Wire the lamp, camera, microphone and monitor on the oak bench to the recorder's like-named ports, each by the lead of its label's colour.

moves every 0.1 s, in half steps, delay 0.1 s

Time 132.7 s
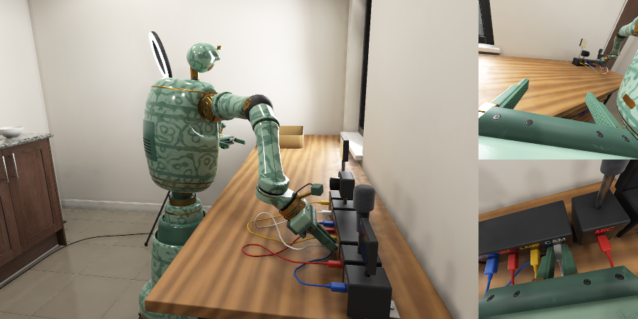C514 R561607442570570487481501402015e517524506 L497589695568507427427501432110e388585723

hold
hold
R497500501501500503516
hold
R500498500
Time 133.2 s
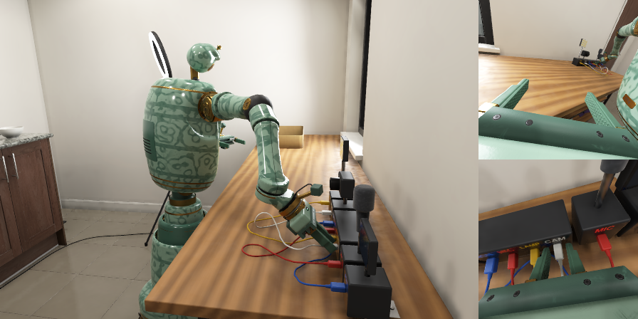C514 R561608442570570487481501402031e517524506 L497589695568507427427501432110e388585723

hold
hold
hold
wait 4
R503500499
hold
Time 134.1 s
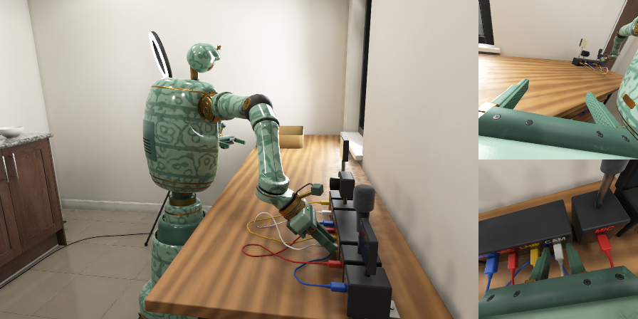C514 R561607442570570487481501402031e517524506 L497589695568507427427501432110e388585723

hold
hold
R485478502
R468456506500500500540
R450438514500500500540
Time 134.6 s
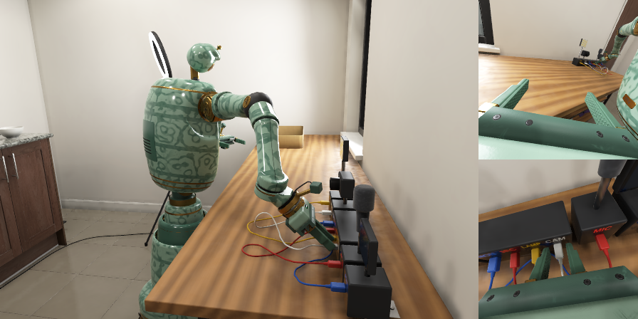C514 R559605442570570487481501402031e517523506 L497589695568507427427501432110e388585723

R434436523500498500540
R424440529500498500539e479426508
R421448534
R416452538
R415454540
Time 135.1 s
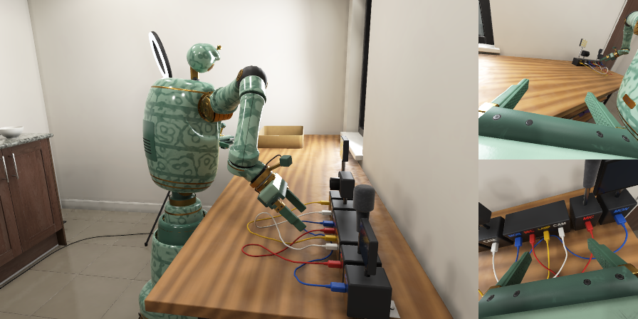C514 R541589449570570487481501402109e513503508 L497589695568507427427501432110e388585723

R417456541
R417458541
R428466534
R444474527
R470486515
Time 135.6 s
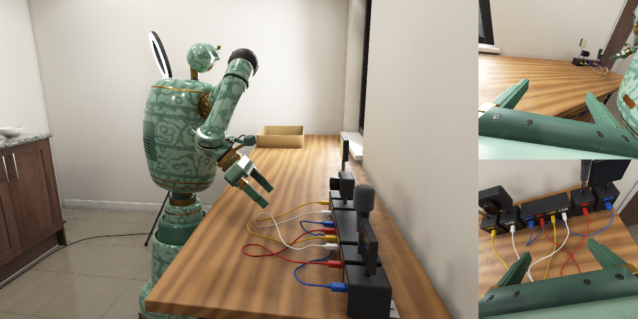C514 R520579459570570487481501402109e506490512 L497589695568507427427501432110e388585723

R490494505
hold
hold
hold
hold
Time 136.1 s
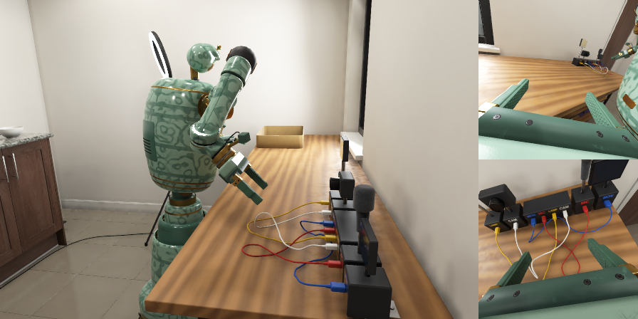C514 R518578460570570487481501402109e505488512 L497589695568507427427501432110e388585723

hold
hold
hold
hold
hold
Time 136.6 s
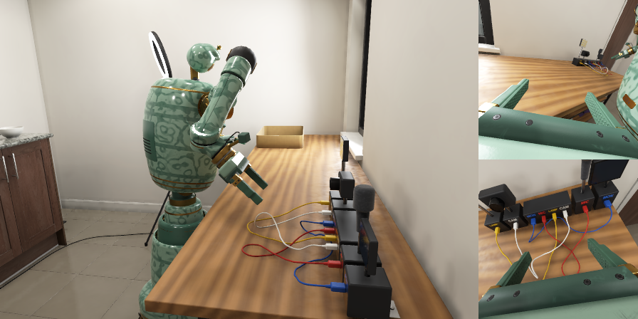C514 R518578460570570487481501402109e505488512 L497589695568507427427501432110e388585723

done
